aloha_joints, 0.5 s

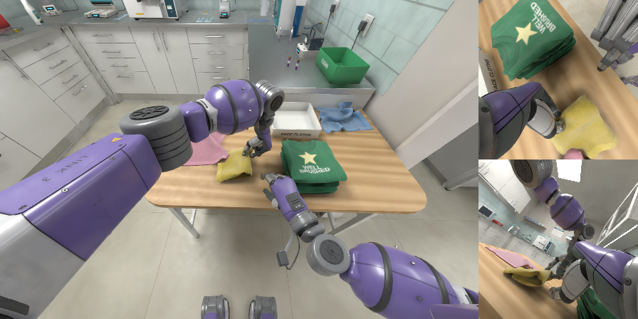R joints 27 54 -58 131 -64 -43 99, 401 -78 882, 67 33 -66, 63 21 74, 16, tips 15 25 124, 15 69 125, 6 44 74, -10 40 66. L joints 100 -5 -85 48 73 -87 -34, 538 -30 862, -3 65 -76, -4 76 65, 0, tips 15 -37 123, 16 -56 124, 6 -45 62, -11 -43 55. Torso joints 433. Base. Head 0 52. Camera 161 0 1309, 62 0 -78, 0 -100 0
[1.749, -0.090, -1.491, 0.832, 1.270, -1.516, -0.594, 0.00, 0.015, -0.037, 0.123, 0.016, -0.056, 0.124, 0.006, -0.045, 0.062, -0.011, -0.043, 0.055, 0.468, 0.943, -1.012, 2.292, -1.113, -0.756, 1.725, 0.17, 0.015, 0.025, 0.124, 0.015, 0.069, 0.125, 0.006, 0.044, 0.074, -0.010, 0.040, 0.066, 0.433, 0.000, 0.000, 0.000, -0.002, 0.902]

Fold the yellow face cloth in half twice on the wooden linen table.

[1.757, 0.076, -1.409, 1.059, 1.314, -1.507, -0.562, 0.00, 0.016, -0.045, 0.120, 0.018, -0.048, 0.121, 0.006, -0.045, 0.063, -0.011, -0.043, 0.055, 0.468, 0.943, -1.013, 2.292, -1.113, -0.756, 1.724, 0.17, 0.015, 0.025, 0.124, 0.015, 0.068, 0.125, 0.006, 0.044, 0.075, -0.010, 0.040, 0.066, 0.433, 0.000, 0.000, 0.000, -0.001, 0.902]
